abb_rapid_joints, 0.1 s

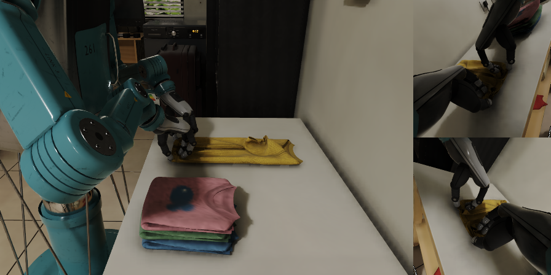R joints 51 37 -94 130 2 -68 73, 329 -25 757, 0 14 -99, 86 51 8, 18, tips 15 30 124, 21 63 125, 4 63 125. L joints 0 25 -38 133 7 -67 20, 330 66 756, 1 -14 -99, -87 49 -8, 16, tips 15 -31 125, 21 -63 125, 4 -61 125. Torso joints 258. Base. Camera 421 -729 1152, -2 90 -44, 100 2 0
T_ROB_R: MoveAbsJ [50.9,36.7,-93.9,129.8,2.4,-68.1,73.1], vmax, fine, tool0;
T_ROB_R: g_MoveTo 18.0;
T_ROB_R: Set_thumb [15.4,30.0,124.3];
T_ROB_R: Set_index [21.1,63.2,125.1];
T_ROB_R: Set_middle [4.0,62.8,124.5];
T_ROB_L: MoveAbsJ [-0.1,25.4,-37.7,132.9,7.3,-67.1,20.1], vmax, fine, tool0;
T_ROB_L: g_MoveTo 15.7;
T_ROB_L: Set_thumb [15.3,-31.1,124.6];
T_ROB_L: Set_index [21.2,-62.6,125.2];
T_ROB_L: Set_middle [4.1,-61.2,124.6];
Set_torso [258.4];
Set_base [0.0,0.0,0.0];

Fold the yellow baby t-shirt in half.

T_ROB_R: MoveAbsJ [51.0,36.3,-93.9,129.1,2.9,-67.9,73.0], vmax, fine, tool0;
T_ROB_R: g_MoveTo 11.6;
T_ROB_R: Set_thumb [15.4,33.2,124.3];
T_ROB_R: Set_index [21.1,59.2,125.1];
T_ROB_R: Set_middle [4.0,59.8,124.7];
T_ROB_L: MoveAbsJ [0.4,25.0,-37.8,132.2,7.5,-67.4,20.0], vmax, fine, tool0;
T_ROB_L: g_MoveTo 7.6;
T_ROB_L: Set_thumb [15.3,-36.2,124.5];
T_ROB_L: Set_index [21.2,-58.5,125.4];
T_ROB_L: Set_middle [4.1,-57.2,125.6];
Set_base [-0.1,0.1,0.0];
